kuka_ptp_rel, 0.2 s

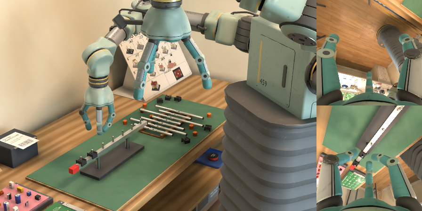R joints 99 53 -114 97 -112 86 65, 505 -336 166, 1 0 -100, -68 74 -1, 29, tips 0 -40 147, 12 7 147, -12 7 147. L joints 132 29 -109 67 -108 136 -104, 526 229 534, 0 0 -100, 0 -100 0, 142, tips 0 82 147, 71 -41 147, -71 -41 147. Torso joints 485. Base. Camera 911 1122 906, -35 -85 -40, -92 38 1

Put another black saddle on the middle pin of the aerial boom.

R: PTP_REL {A1 2.26, A2 7.26, A3 -2.24, A4 4.59, A5 -1.90, A6 0.49, A7 -9.66}
R: GRIP(28.6)
L: PTP_REL {A1 -0.05, A2 0.00, A3 -0.07, A4 -0.15, A5 -0.01, A6 -0.01, A7 -0.15}
